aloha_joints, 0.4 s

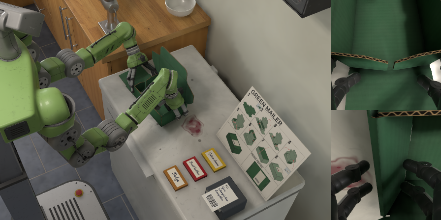R joints -16 14 39 60 41 -124 -38, 608 -54 44, 23 3 -97, -12 99 0, 45, tips 18 -29 147, 18 31 147, -18 29 147, -18 -29 147. L joints 16 8 56 30 86 -124 36, 571 161 27, 6 -68 -73, -100 -7 -2, 126, tips 19 80 145, 18 -70 148, -18 -44 145, -18 54 143. Torso joints 702. Base. Camera -55 -1093 1623, 31 53 -79, 88 -48 2
[0.274, 0.137, 0.970, 0.522, 1.505, -2.170, 0.635, 1.00, 0.019, 0.080, 0.145, 0.018, -0.070, 0.148, -0.018, -0.044, 0.145, -0.018, 0.054, 0.143, -0.280, 0.243, 0.675, 1.056, 0.724, -2.169, -0.662, 0.35, 0.018, -0.029, 0.147, 0.018, 0.031, 0.147, -0.018, 0.029, 0.147, -0.018, -0.029, 0.147, 0.702, 0.000, 0.000, 0.000]

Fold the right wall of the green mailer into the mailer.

[0.271, 0.143, 0.926, 0.520, 1.486, -2.144, 0.596, 0.95, 0.020, 0.077, 0.146, 0.018, -0.068, 0.149, -0.018, -0.043, 0.147, -0.018, 0.053, 0.145, -0.305, 0.024, 0.587, 1.386, 0.407, -1.682, -0.889, 0.34, 0.018, -0.030, 0.147, 0.018, 0.029, 0.146, -0.018, 0.030, 0.147, -0.018, -0.030, 0.147, 0.701, 0.000, 0.000, 0.000]
